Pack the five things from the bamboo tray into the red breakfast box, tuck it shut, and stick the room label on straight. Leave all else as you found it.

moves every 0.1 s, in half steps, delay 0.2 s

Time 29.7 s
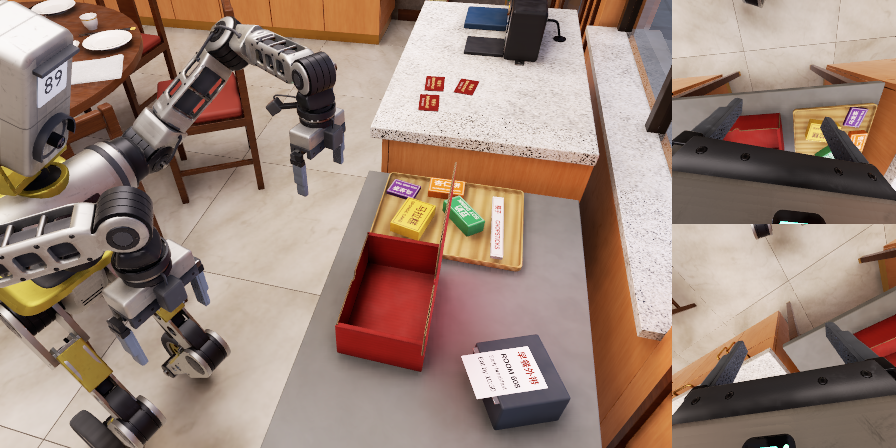C544 R437652353500600500555500583110e368610339 L488654444500600500555500584110e442608499

hold
R500496500 L500496500
R500488500e500488500 L500488500e500488500
R500476500e500474500 L500476500e500474500
R500466500e500464500 L500464500e500464500
R500456500e500460500 L500456500e500460500
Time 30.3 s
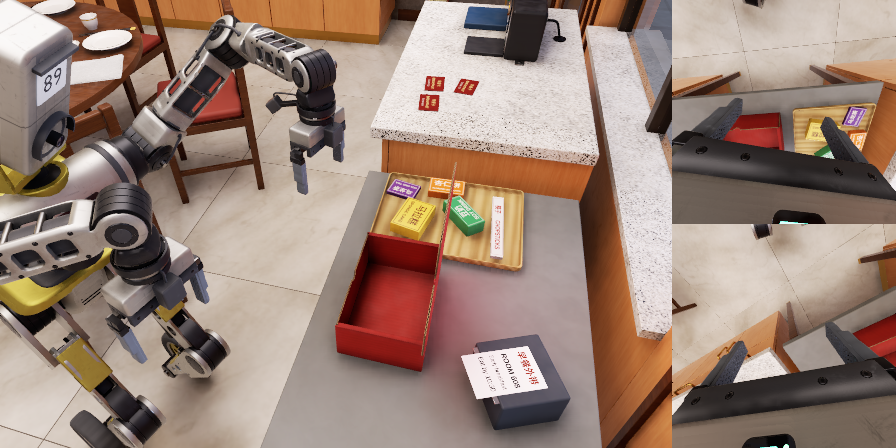C544 R437650353500600500555500583110e368609339 L488652444500600500555500583110e442608499

R500446500e502456503 L500448500e499456498
R500452500e501456502 L500452500e499456498
R500456500e500458500 L500456500e499456498
R500458500e500458500 L500458500e500458500
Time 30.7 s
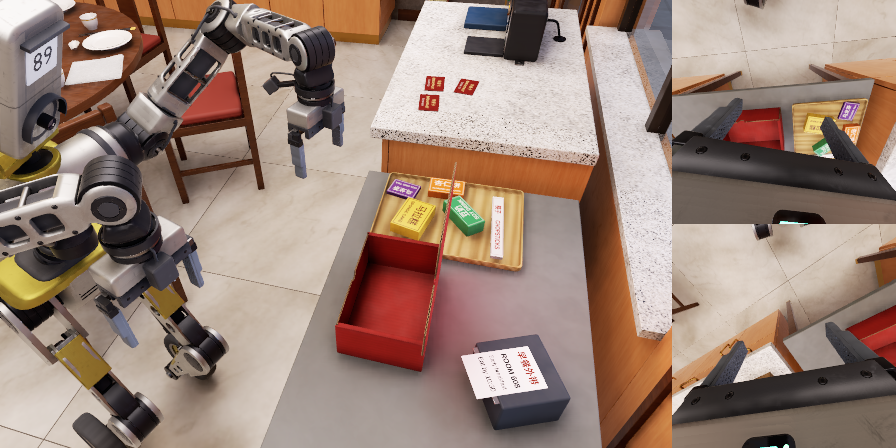C544 R437640353500600500555500583110e368600339 L488642444500600500555500583110e442599498

R500458500e500458500 L500458500e500458500
R500462500e500458500 L500462500e500460500
R500462500e500460500 L500462500e500460500
R500462500e500460500 L500462500e500460500
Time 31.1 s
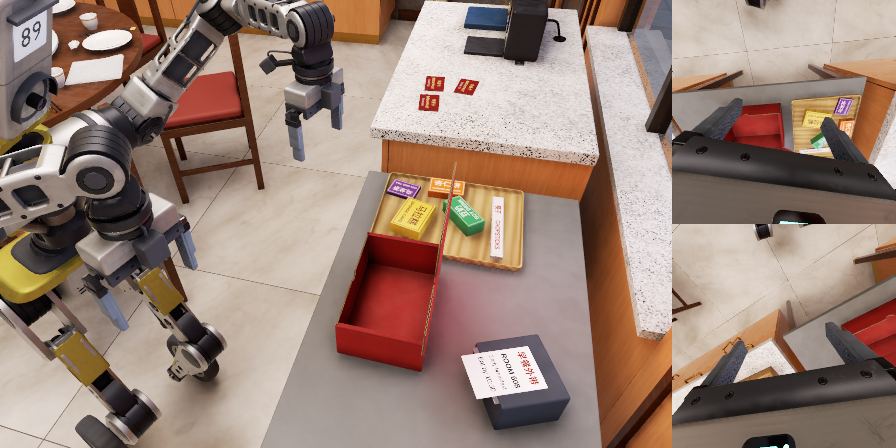C544 R437631353500600500555500583110e368591339 L488632444500600500555500584110e442589498

R500460500e500460500 L500460500e500460500
R500460500e500460500 L500460500e500460500
R500460500e500460500 L500460500e500460500
R500460500e500460500 L500460500e500460500
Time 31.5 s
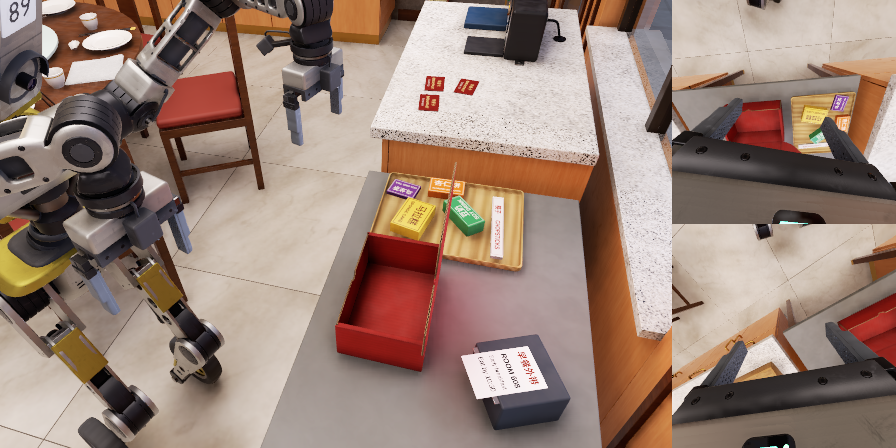C544 R437622353500600500555500583110e368582339 L488624444500600500555500583110e442581498

R500462500e500460500 L500460500e500460500
R500462500e500460500 L500462500e500460500
R500460500e500460500 L500462500e500460500
R500464500e501462497 L500466500e501462502
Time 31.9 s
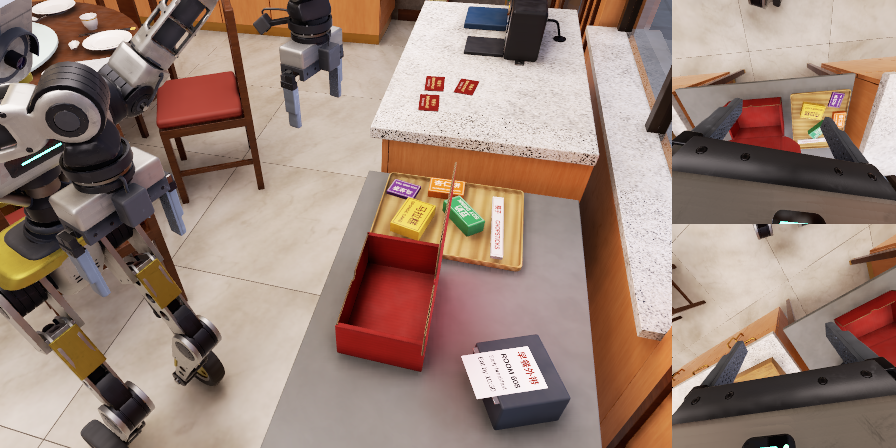C544 R437614353500600500555500583110e368573339 L488615444500600500555500583110e442572498

R500476500e499466496 L500474500e502466503
R500488500e499480496 L500488500e502480503
hold
hold
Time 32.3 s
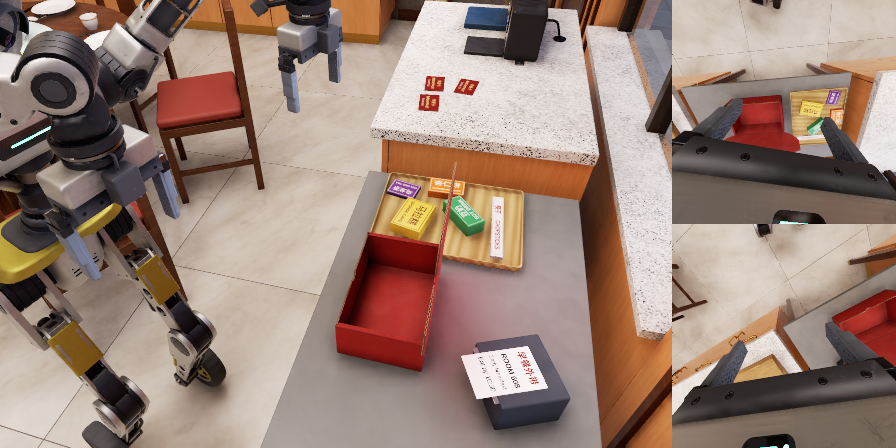C544 R437607353500600500555500583110e368565339 L488609444500600500555500583110e442564499

L500498500
hold
hold
R500500500 B503500501
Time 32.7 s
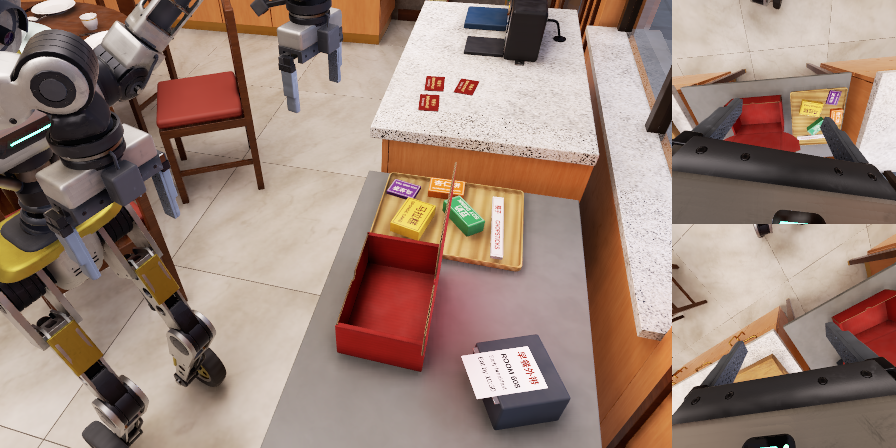C544 R437607353500600500555500583110e368565338 L488609444500600500555500584110e442563499

B512500503
B523500505
B535500508
B545500510
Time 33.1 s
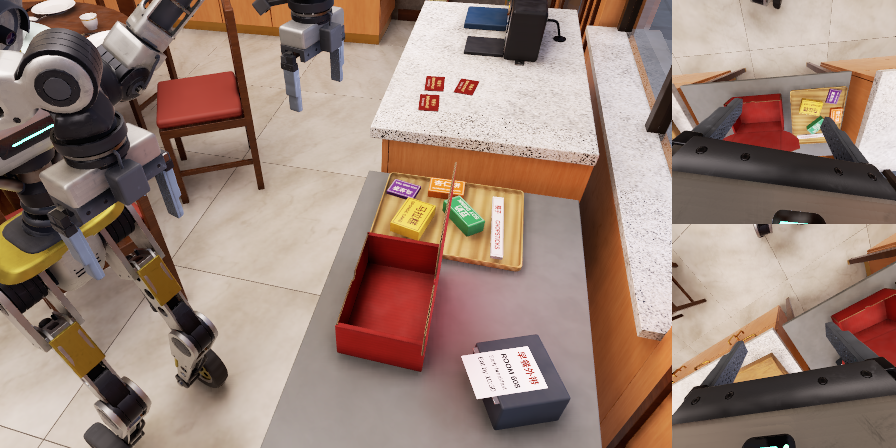C544 R440607352500600500555500584110e370565337 L490608443500600500555500584110e444563498

B553501512
B559501513
B563501515
B565501515
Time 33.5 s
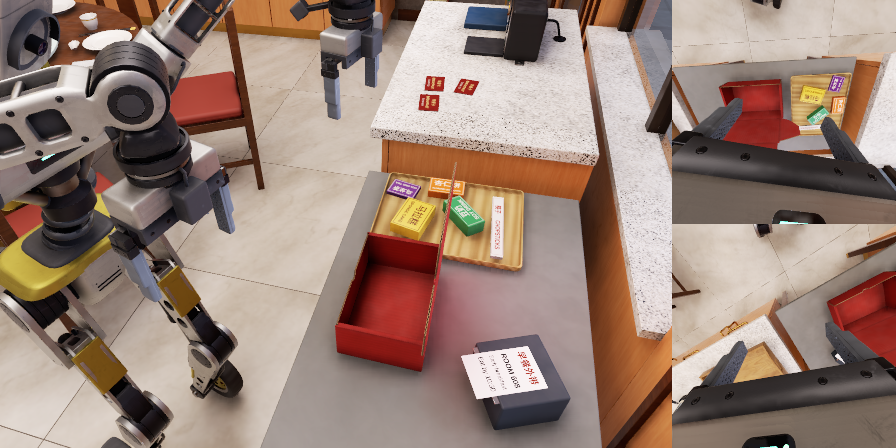C544 R460607344500600500552500585110e388565328 L507608436500600500552500585110e457563491

B565501515
B563501514
B558501513
B551500512
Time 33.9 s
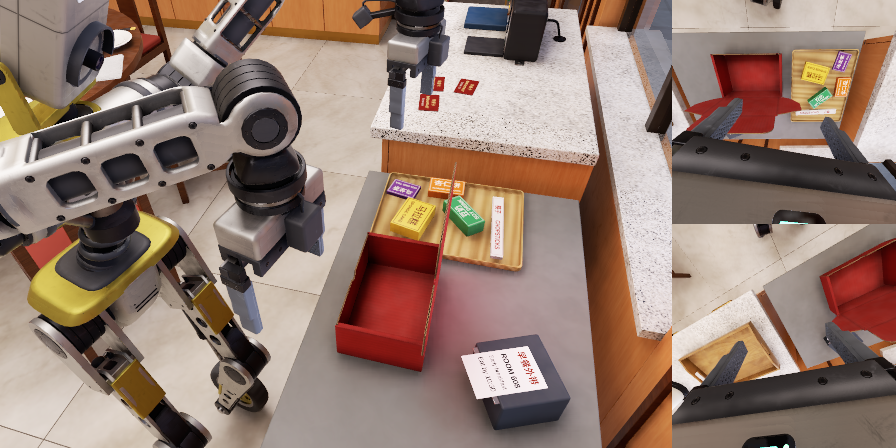C544 R488607334500600500548500588110e416565315 L531609428500600500548500588110e479563481

B542500510
B533500508
B522500505
B511500503
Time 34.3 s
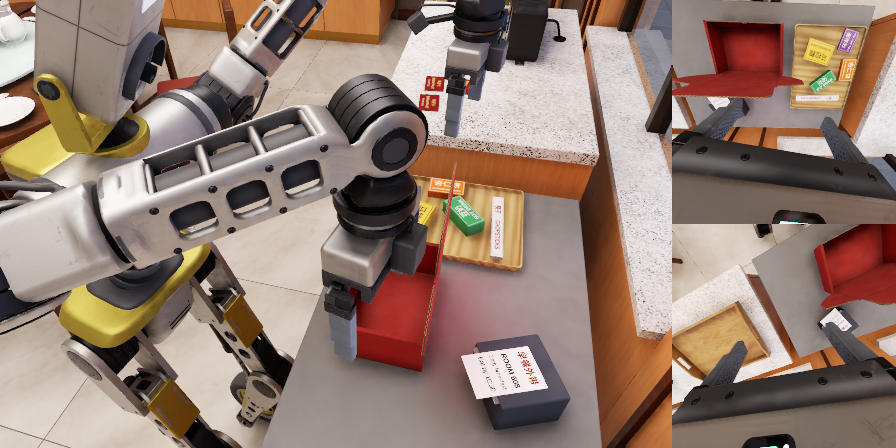C544 R508607328500600500545500589110e440565305 L548609423500600500545500589110e496563473

hold
hold
hold
hold
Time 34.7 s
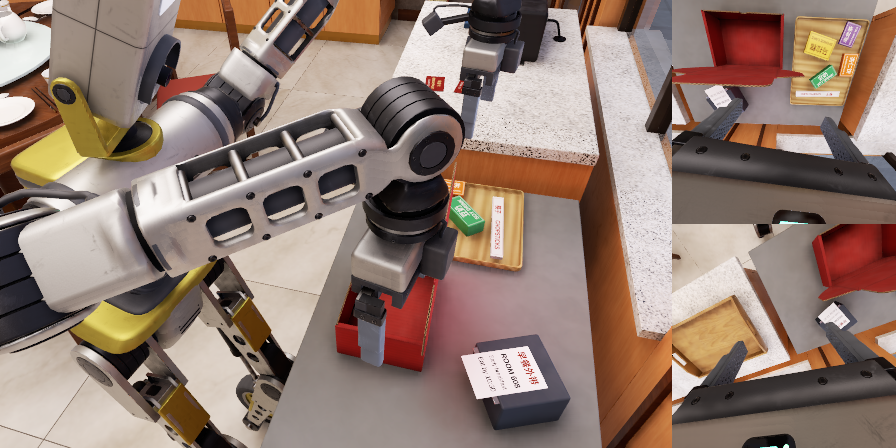C544 R514607326500600500544500590110e447565303 L553609422500600500544500590110e501563471

hold
hold
R492504503500498500494 L500524522498510497460
R486510504500498500482 L503550544497520492500
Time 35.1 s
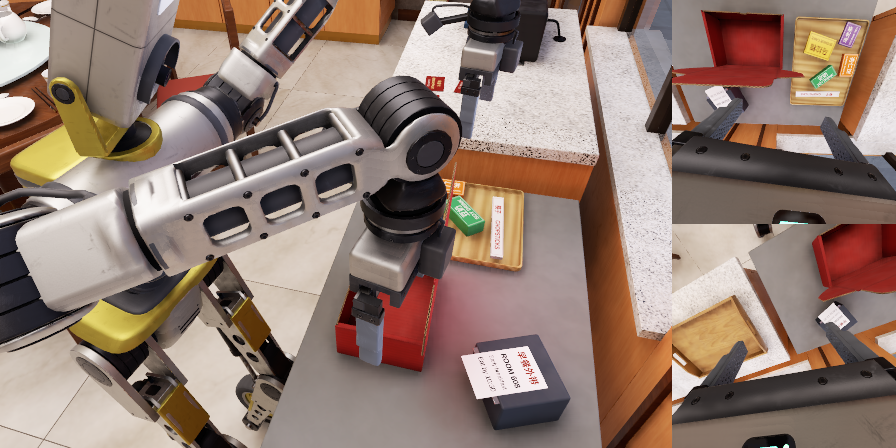C544 R514607326500600500544500590110e446565303 L553609422500600500544500590110e501563471

R478514510500496500500 L502568561496524491500
R473518513500494500487 L502574568498528489500
R470520513500494500500 L503578570498530489500
R467520512500494500488 L505580572497532488500
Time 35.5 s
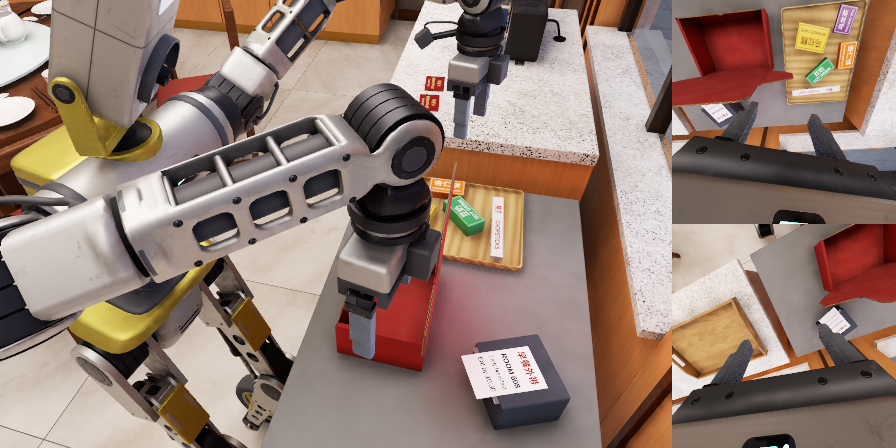C544 R510610328500600500542500591080e445564301 L553620432505600498557499582070e499569481

R467520512500496500500 L503580573497532488500
R468520514500496500488 L502580571497530488500
R470520513500494500500 L502578568498530489500
R469520511501494502488e483498489 L502580568498530489500
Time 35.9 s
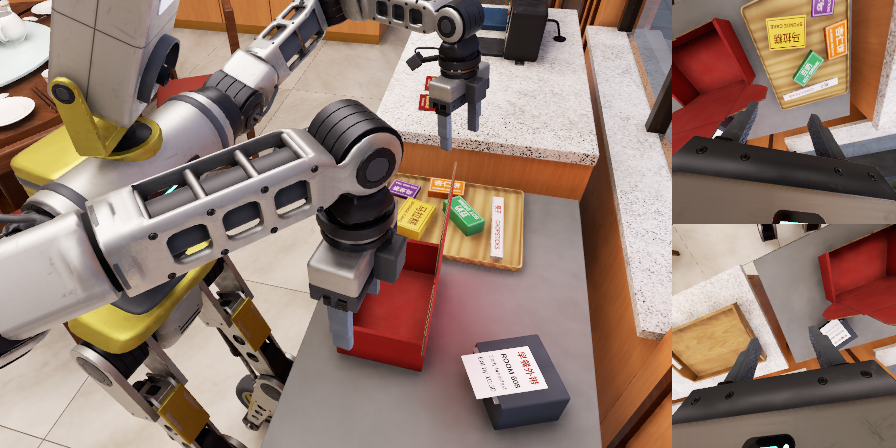C544 R504613330500600500539500592067e440565297 L554635446512599493573495569070e494587498

R469520511501494502500 L502580568498530489500e463664520
R469520511500494500488 L502582568496532491500e459644503
R470520513500494500500 L503582573498532489500e452612496
R469520511500496500487 L505580569498530489475e456576496
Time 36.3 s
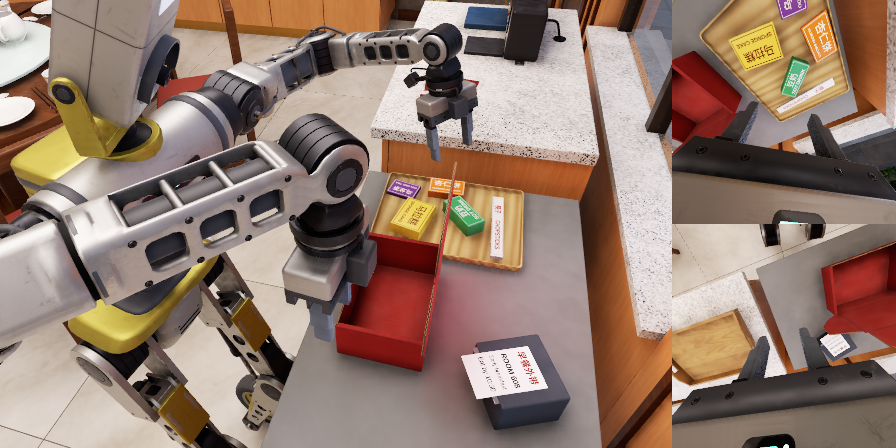C544 R496619333500600500534500594032e436565294 L555654462519597486587490548070e487619506

R469520511500496500500 L517576554503532493500e477532498
R469520511500494500490 L529570533505534497500
R477516508 L536550510507530500500e527464501
R481512508501496502500 L535532496509522503500e539452498
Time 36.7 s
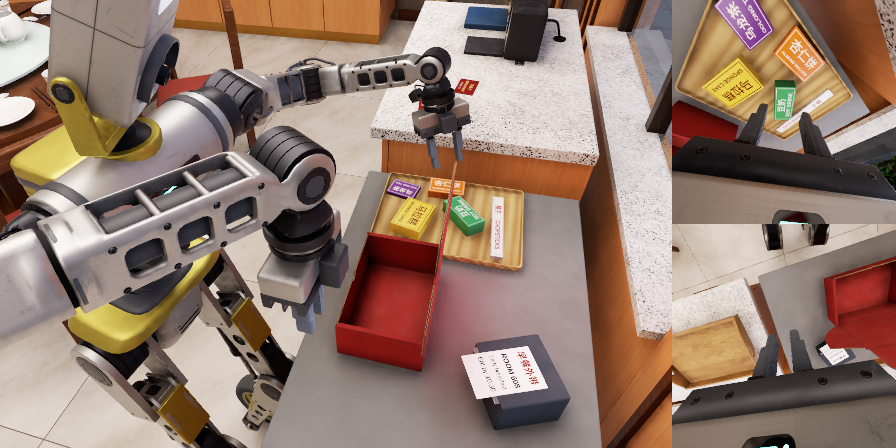C544 R490623336500600500531500595007e433565291 L557672475521596480596485525045e478636506

R483512507501496502500 L534522489509518503500e544470487
R484512506500496500494 L534520489508516504500e545494477
R489508505 L533518485508514504500e545518467
R493504504 L534514479508512504500
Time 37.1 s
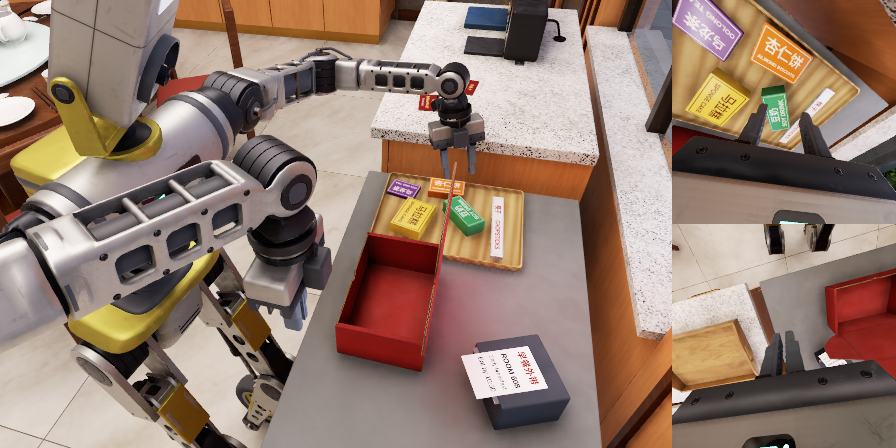C544 R485626337500600500528500596000e431565290 L565679474515597483599486507045e486629504

R494504502 L534512475509512506500
R494504502 L535510474511514505500
R494502502500498500500 L547516466513518508500
L562520459517524511500
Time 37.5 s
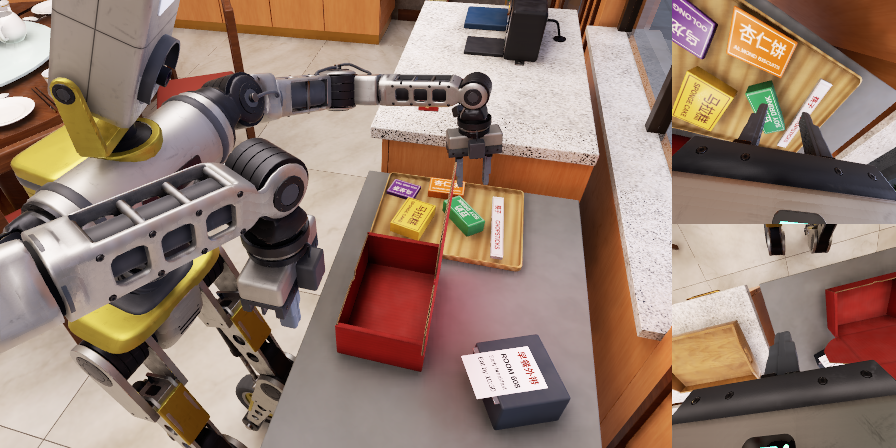C544 R484627338500600500527500596000e431566289 L571682470510599487599490498045e496635496

L560518457516524509500
L547512466512518507500
R500500500 L527506482508510504500
L510502493
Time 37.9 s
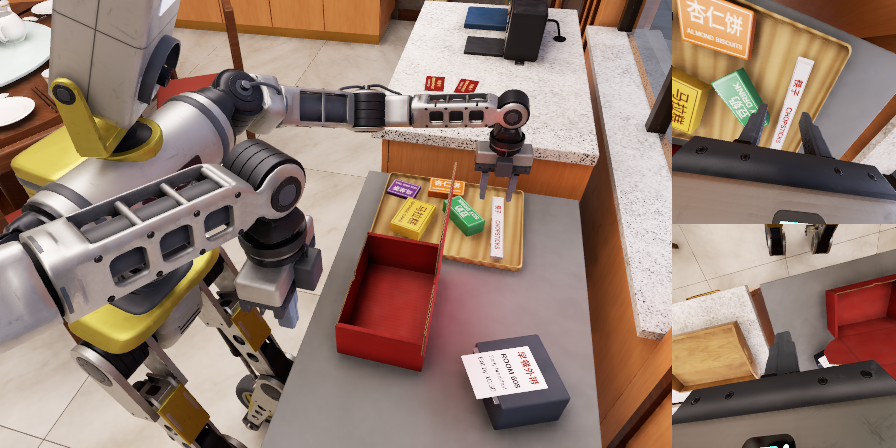C544 R483627338500600500526500596000e430566289 L584686461501600498598499480045e511637477

hold
hold
L503524501499500498496
L503546501
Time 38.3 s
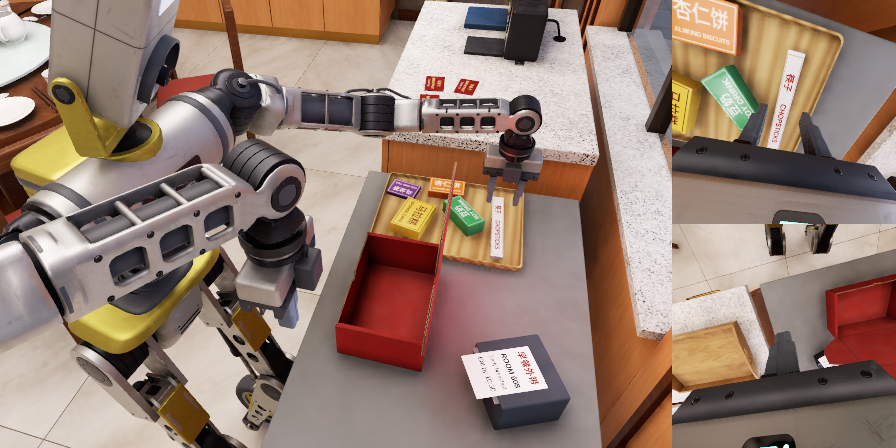C544 R483627338500600500526500596000e430566289 L586686460499600500597501477045e515636470

L502552499
L500546500
L500538500
L500532500
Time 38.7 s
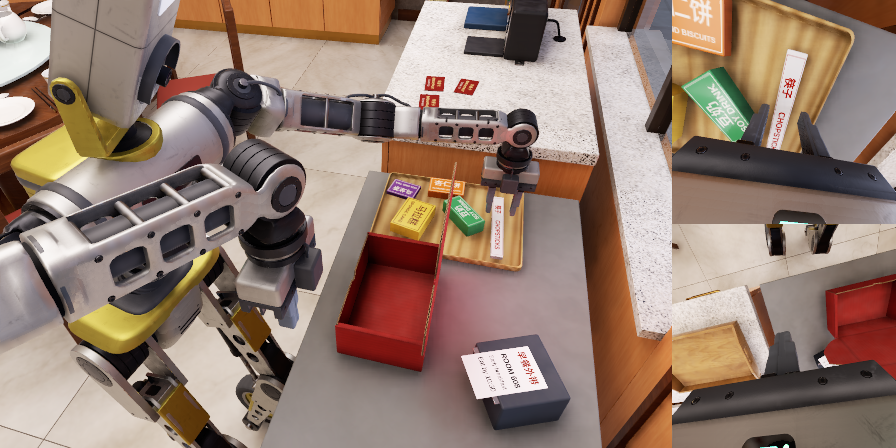C544 R483627338500600500526500596000e431566289 L586695460500600500597500477041e515638469

L500520500
hold
hold
L500500500500500500481
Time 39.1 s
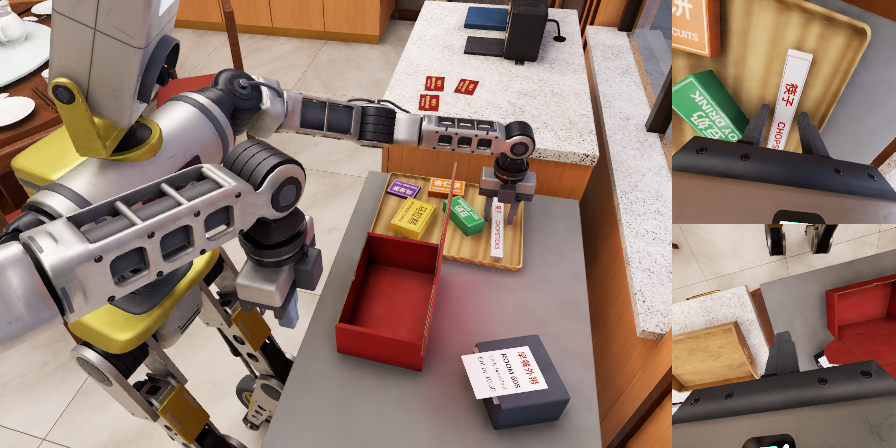C544 R483627338500600500526500596000e431566289 L586701460500600500597500477041e515640467

L500500500
hold
hold
L497494499
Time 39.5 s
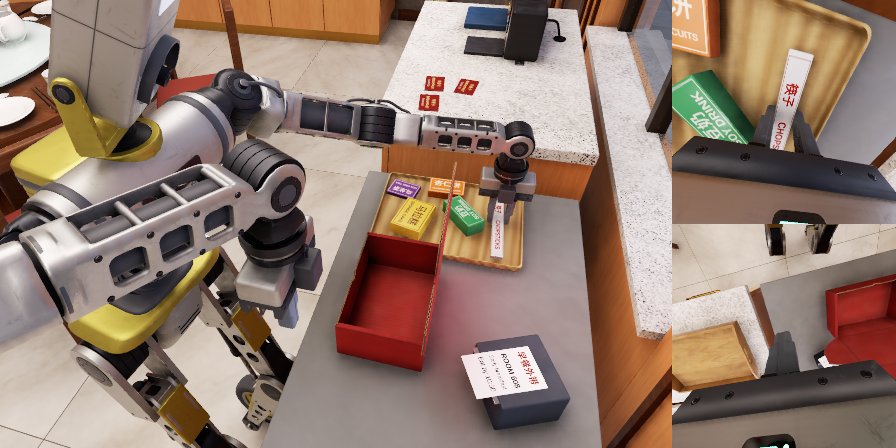C544 R483627338500600500526500596000e430566289 L586701460500600500597500477025e515640467

L491468501501500502497
L480440506501500502497
L452426511499500503497
L422430513501500504500
L404442511502502506500
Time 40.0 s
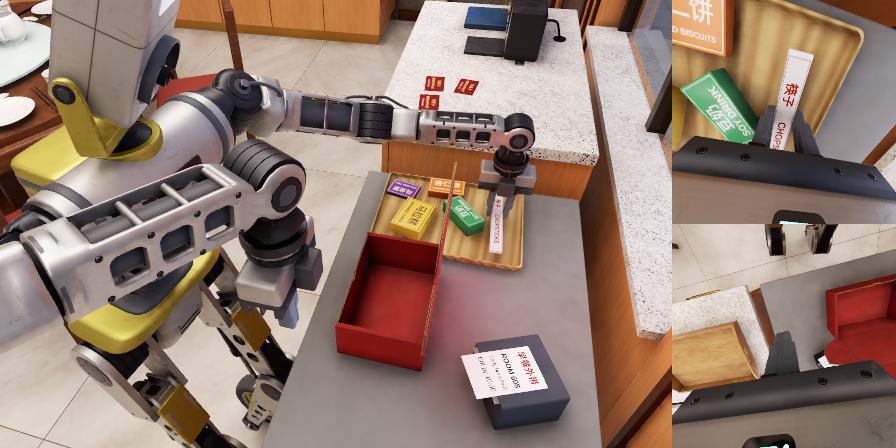C544 R483627338500600500526500596000e431566289 L584694460499600500597501477025e513639471

L396454502500502507500
L392464490500502507500
L390472480500500507500e450456565
L396480464500500507500
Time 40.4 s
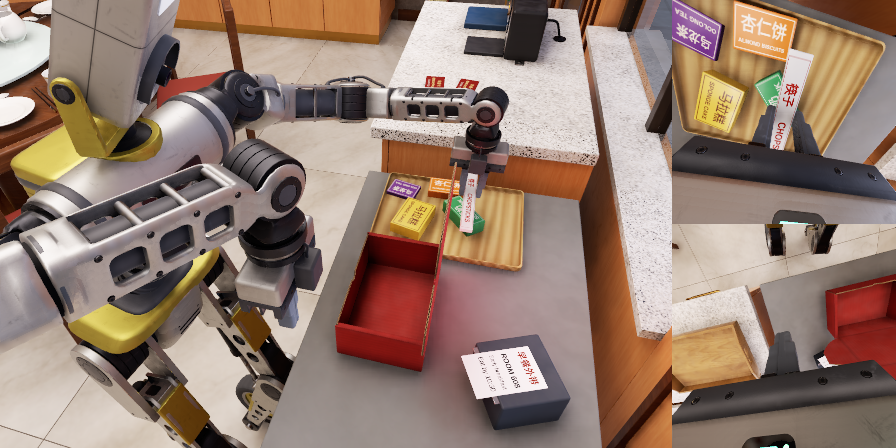C544 R483627338500600500526500596000e431566289 L565681462497600501597503476025e501637490

L402484447500500507500
L411490432500502507500
L418494420e506512491
L428498411499500506500e522520476
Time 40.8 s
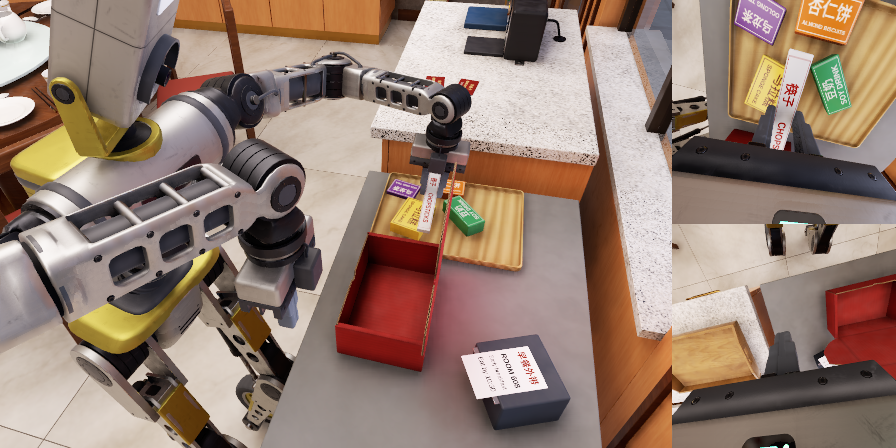C544 R483627338500600500526500596000e431566289 L543676455493600502597507475025e493629501

L438500404499500506500e537524461
L448500400501500504500e548528446
L453500397501500504500e555528434
L456500395499502506500e558520425
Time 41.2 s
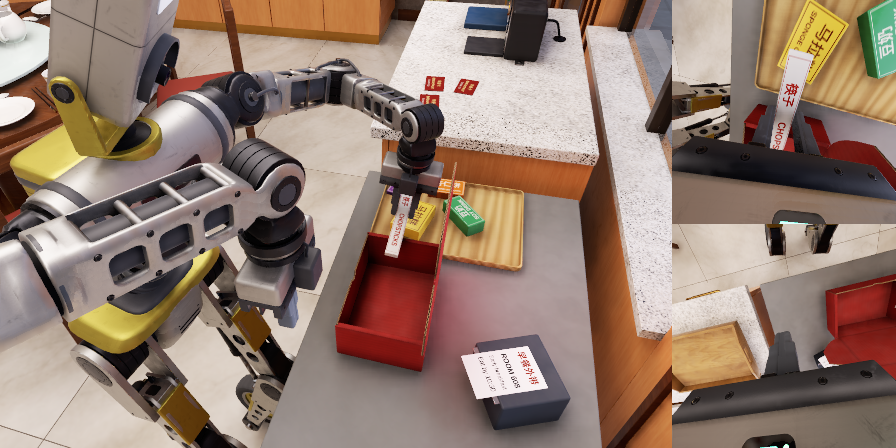C544 R483627338500600500526500596000e431565289 L527675436489599503596511475025e497632496

L460500397499502506500e556510422
L468500416501500504500e547498433
L476502439e534490451
L486502468e518492476
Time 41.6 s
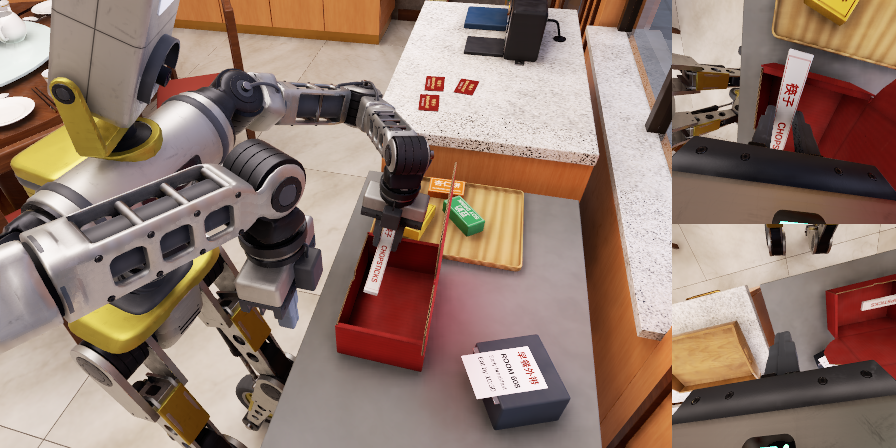C544 R483627338500600500526500596000e431565289 L517675414486599504595514474025e509637480

hold
hold
hold
L494528502e497496507
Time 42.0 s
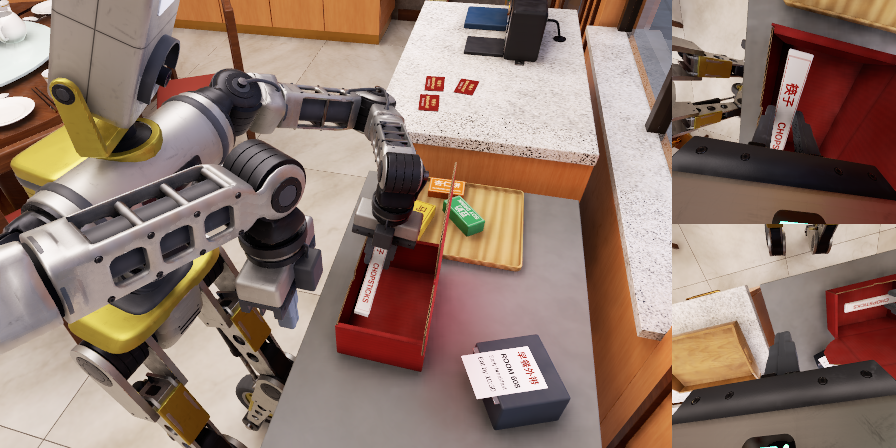C544 R483627338500600500526500596000e431566289 L514676406485599504595515474025e514636474

L488556503e493500512
L489572505e488512511
L492578503
L496574501
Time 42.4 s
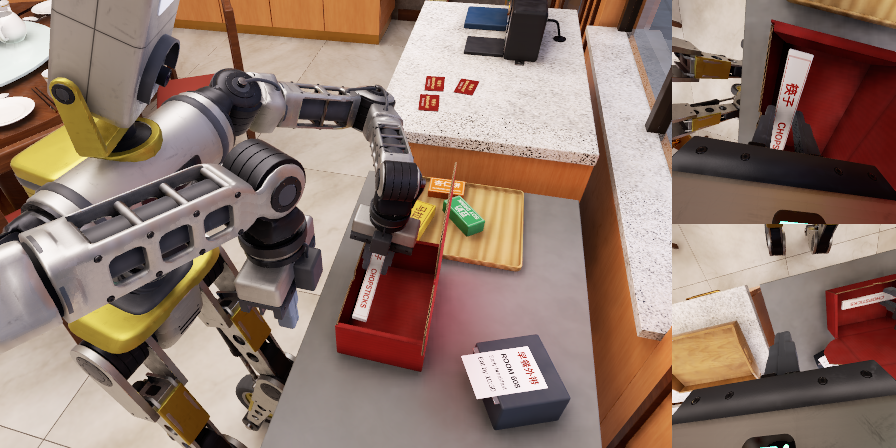C544 R483627338500600500526500596000e430566289 L513681406485599504595515474025e513635475

L500562500
L500542500
L500524500500500500510
L500510500500500500509
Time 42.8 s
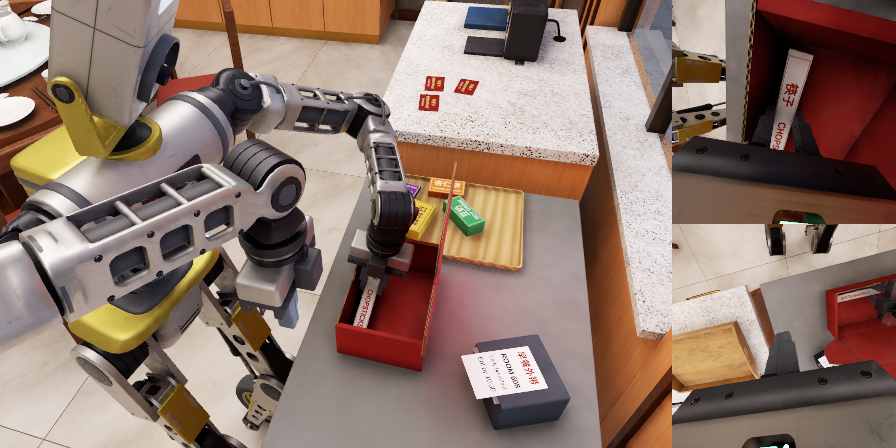C544 R483627338500600500526500596000e431565289 L512697406485599504595515474025e510640476

hold
hold
L500494500
L501470502
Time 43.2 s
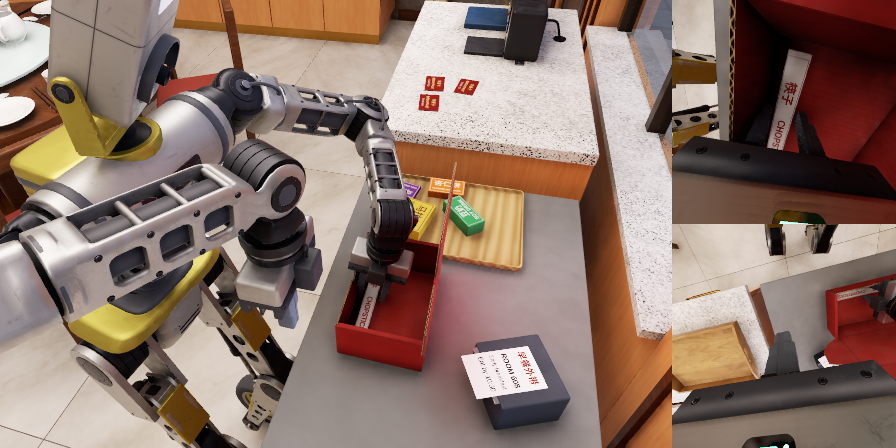C544 R483627338500600500526500596000e431565289 L512700406485599504595516474034e510642475

L501440502
L504414502500498500500
L505402504500496500500
L507398507499496498500
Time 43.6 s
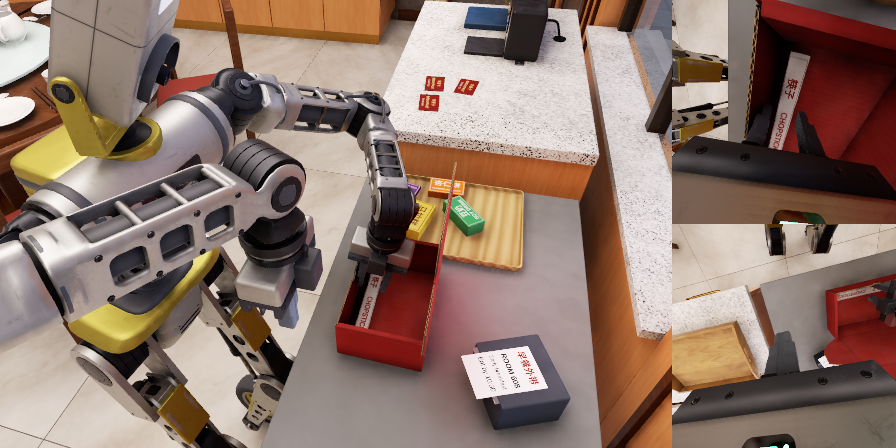C544 R483627338500600500526500596000e431565289 L512691407485599504595515474034e511639476

L509398511497494499500
L515400519497490499500e508446516
L522406526499488498500e504440524
L534418540496482498500e488448537
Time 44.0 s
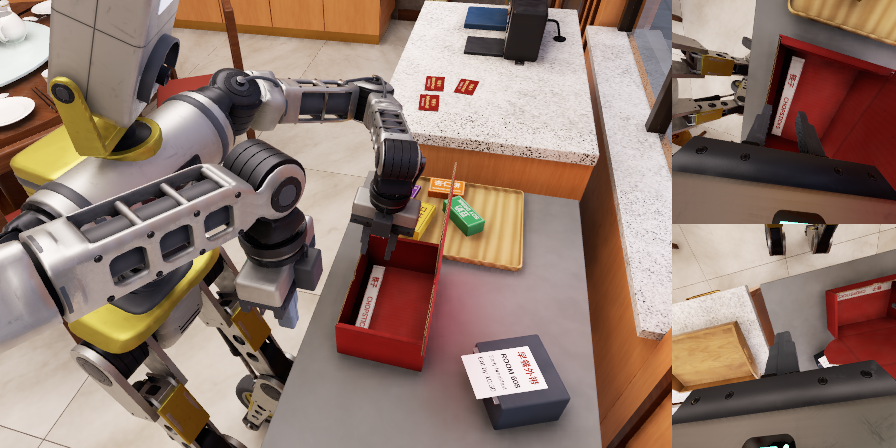C544 R483627338500600500526500596000e431565289 L514669408486599502597514478034e513632477

L544434552495478496500e476460547
L555464564495474496500e462470559
L564494570494470494500
L566522574496470493500
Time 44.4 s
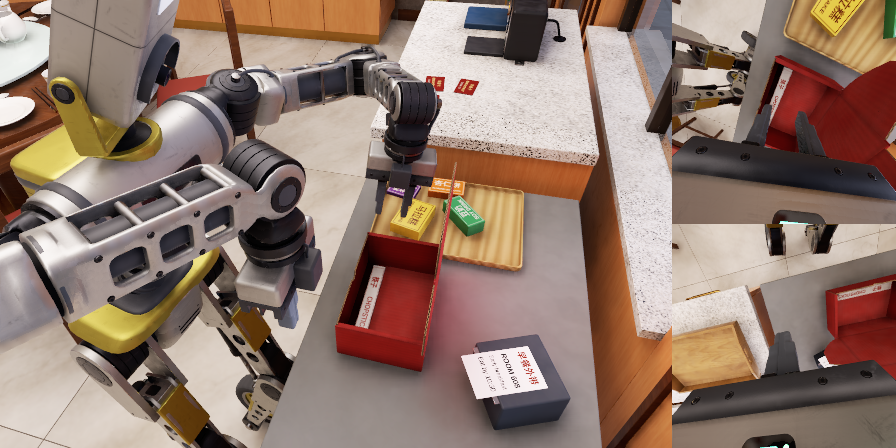C544 R483627338500600500526500596000e431566289 L520654416488599498599512490034e511620485

L562540571496472493500
L557552568496474493500
L556558566497476492503
L555562564497478492500
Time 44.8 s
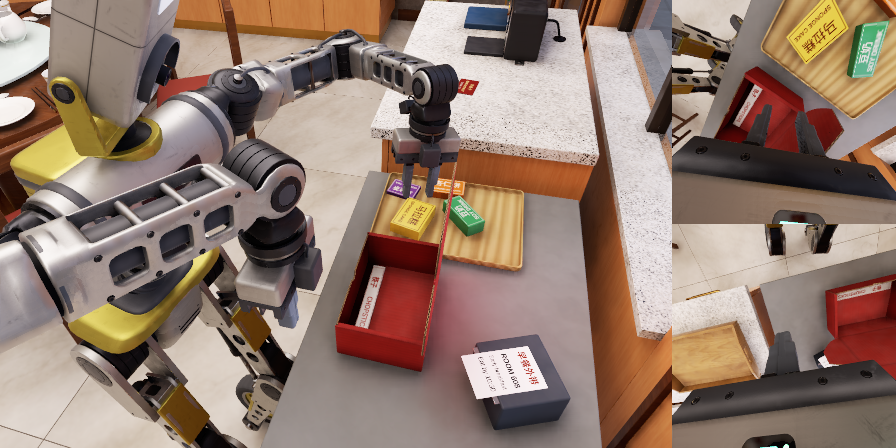C544 R483627338500600500526500596000e431565289 L535658434494599491599507513034e501616497

L556562562498478494528
L556562562498480494500
L557562560498484494500
L564558556499486496500
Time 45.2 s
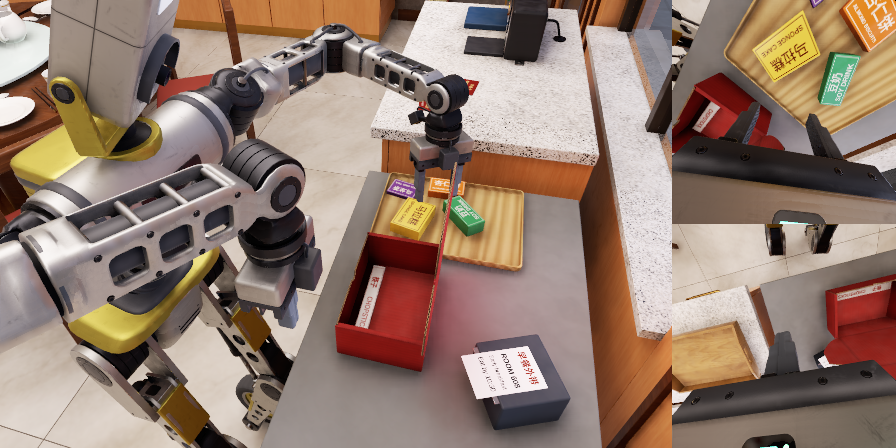C544 R483627338500600500526500596000e431565289 L546670446499599488596504528065e494614502

L568552548499486496500
L559542538499488496500
L544528526501492497500
L524514511
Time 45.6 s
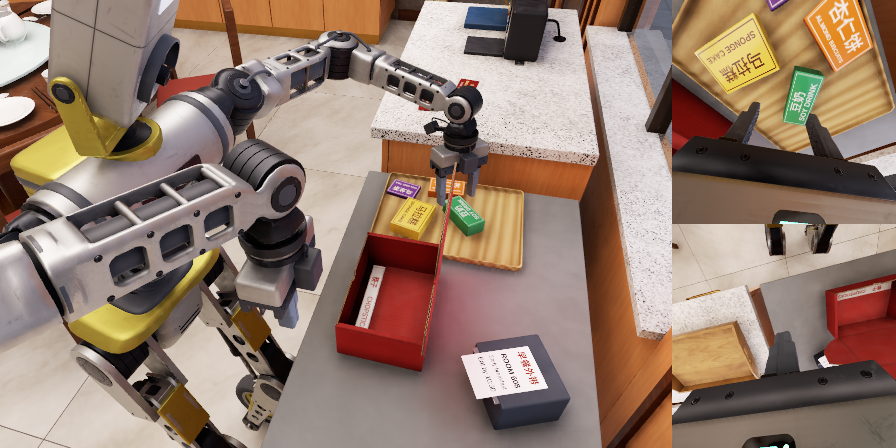C544 R483627338500600500526500596000e431565289 L561684459505599488592501540065e496617501

hold
L500498500499500498500
hold
hold
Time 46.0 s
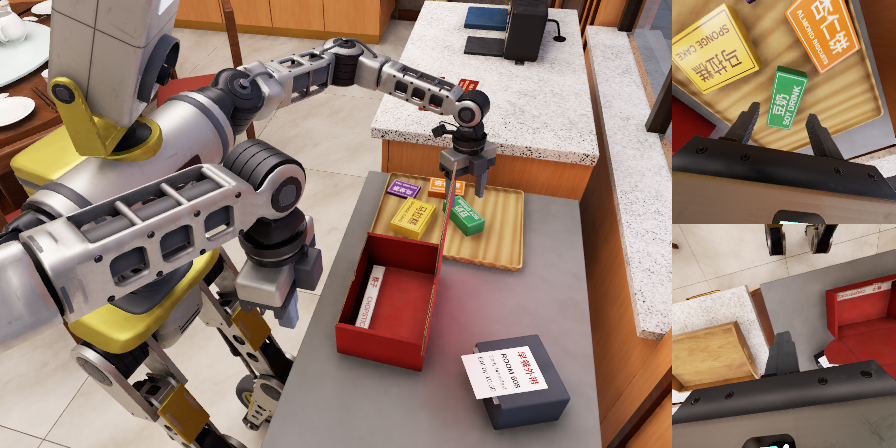C544 R483627338500600500526500596000e431565289 L566687462505599488591500542065e498620498

L501520497500500500497
L503538498500500500497
L503544498
L502538496
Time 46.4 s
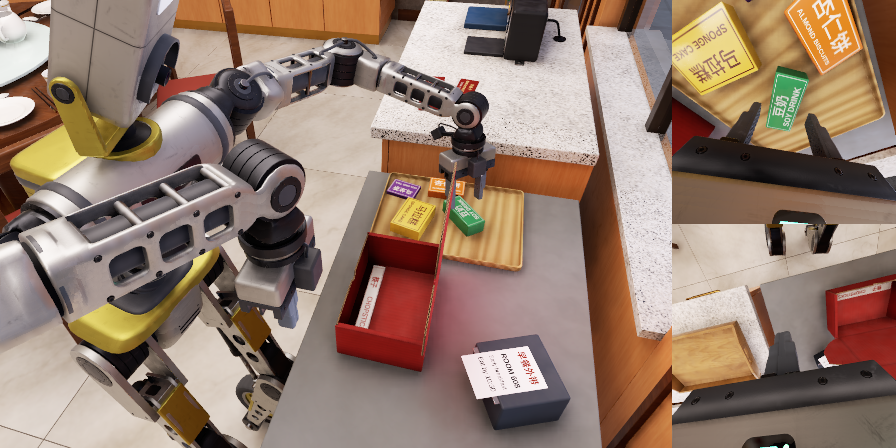C544 R483627338500600500526500596000e431565289 L566688461506599487591500542062e498620499

L501532497
L502526499
L500516500
L500506500
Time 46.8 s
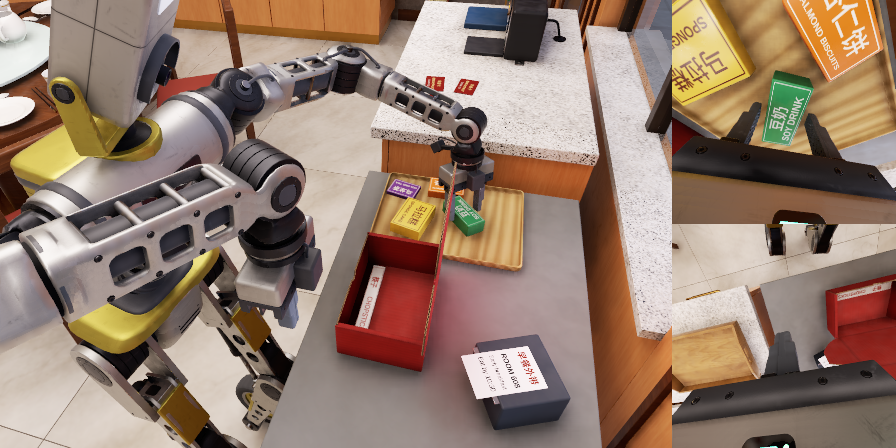C544 R483627338500600500526500596000e431565289 L566697461506599487591500542062e499624497

hold
L500500500500500500479
hold
hold
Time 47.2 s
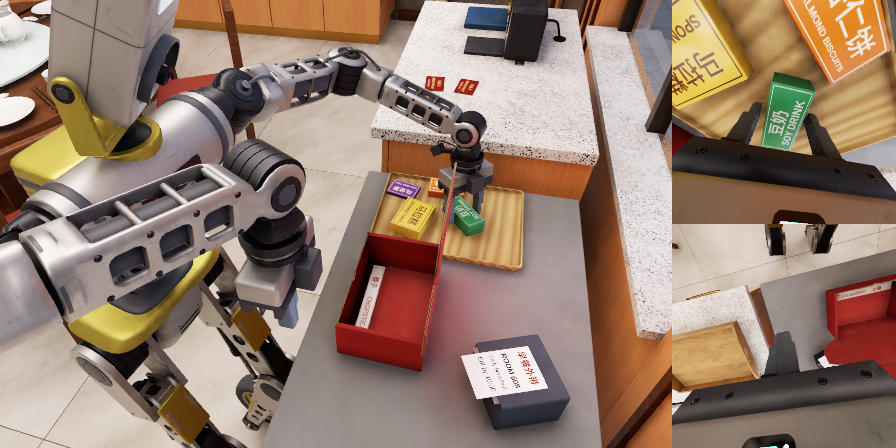C544 R483627338500600500526500596000e431565289 L566698461506599487591500542062e500624496

hold
L499496498500498500500
L493476497500490500496
L486452493500482500500
L462438482500474500500
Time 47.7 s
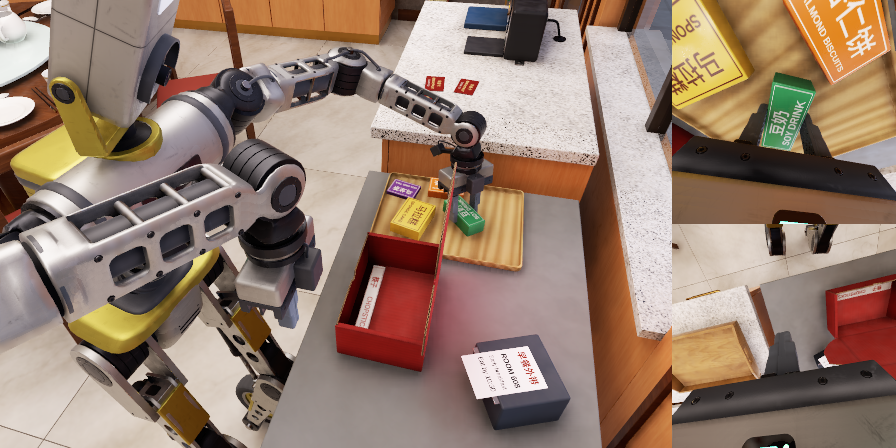C544 R483627338500600500526500596000e431565289 L566698461506599487590500543044e500624496

L440434471500470500500
L427440462500470500500
L420448455498472501500
L418458446499474503500
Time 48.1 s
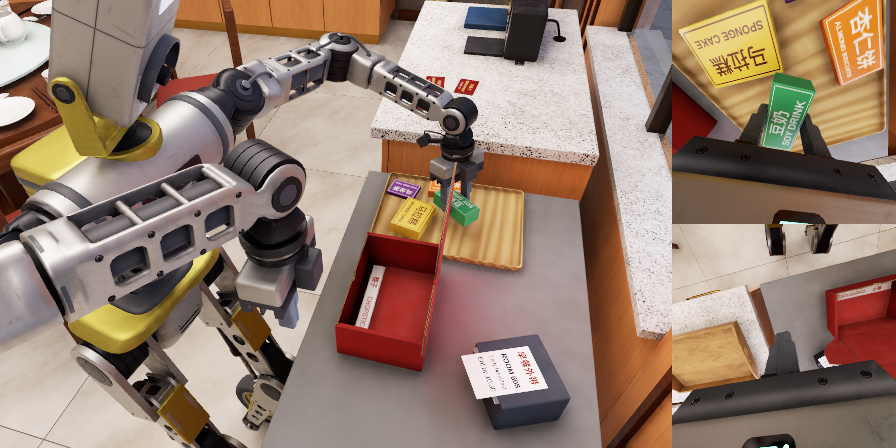C544 R483627338500600500526500596000e431565289 L559686457509599489581499558044e494617502

L420464438499474503500
L428472428498476501500
L437478420498476501500
L447484410500476500500
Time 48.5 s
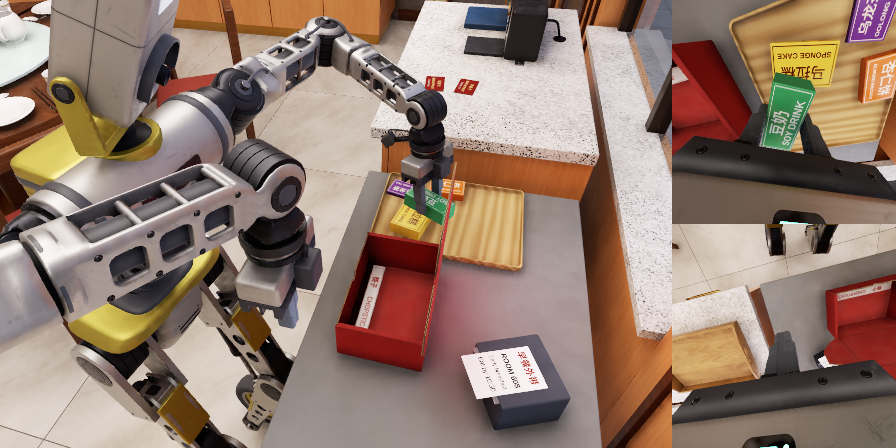C544 R483627338500600500526500596000e431565289 L543678448510599491570500572044e490612505

L456490405500476500500
L462494400498478501500e566554437
L470496397498478501500e571554419
L477498397500478500500e570552403
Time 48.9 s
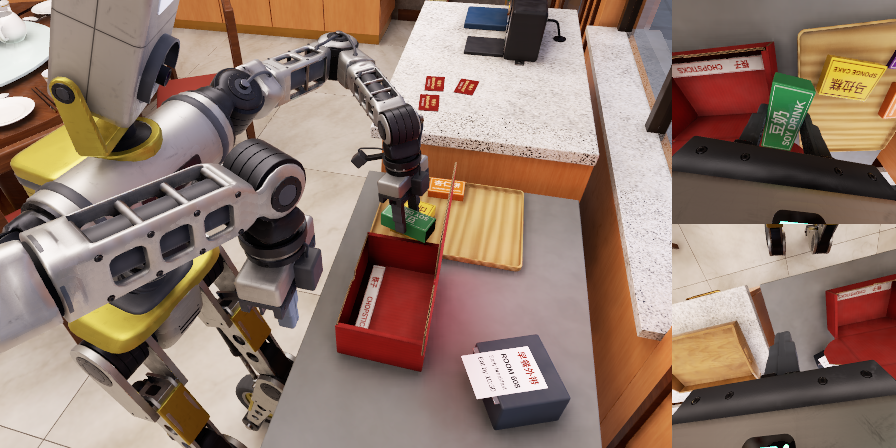C544 R483627338500600500526500596000e431565289 L529673427512599493554499584044e498620499

L482500397500478500500
L483502396498478501500
L485504399498480501500
L490504417500484500500
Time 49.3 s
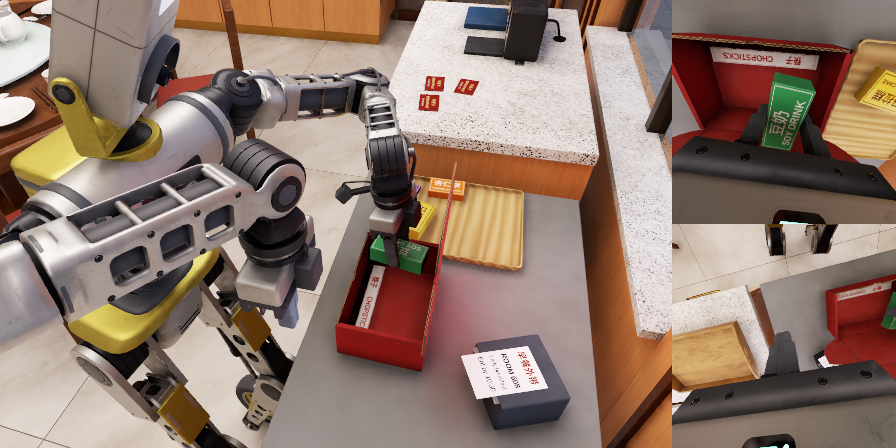C544 R483627338500600500526500596000e431566289 L524673405513599495539500592044e513631479

L493502440499488498500e519504435
L498500468e511494469
hold
hold
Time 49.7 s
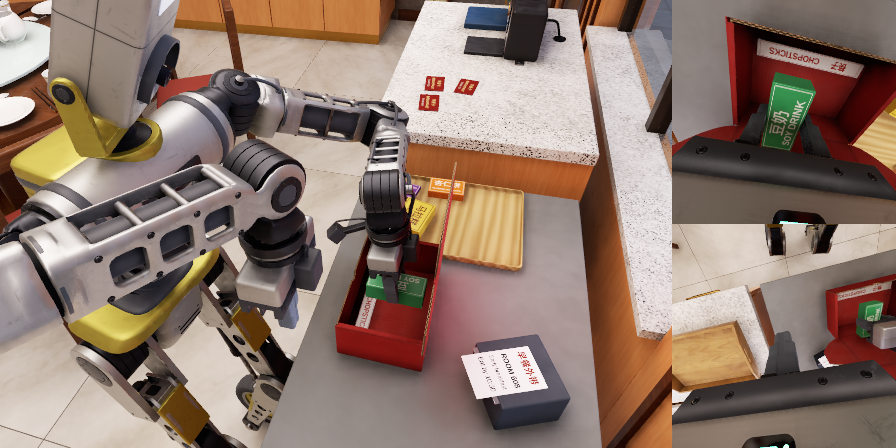C544 R483627338500600500526500596000e431566289 L522674387513599496527500596044e519636459

hold
L503528498
L508556497
L509574499
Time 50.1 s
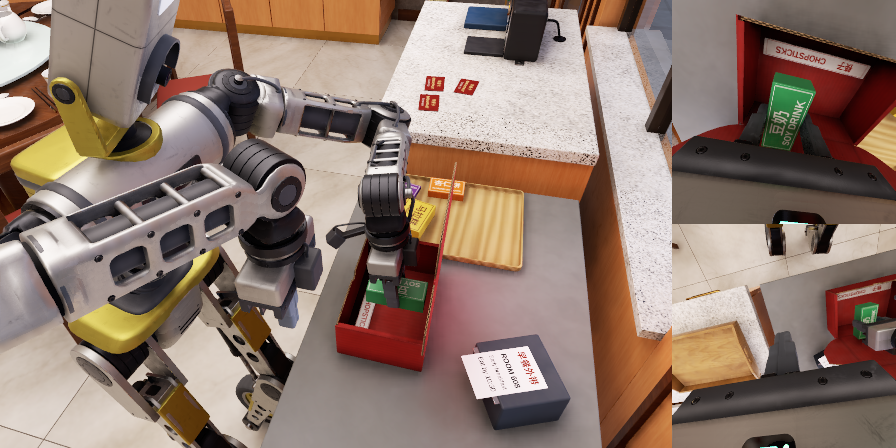C544 R483627338500600500526500596000e431566289 L522674386514599496527500596044e520635458

L507576500500500500500
L503572501
L500560500
L499540498
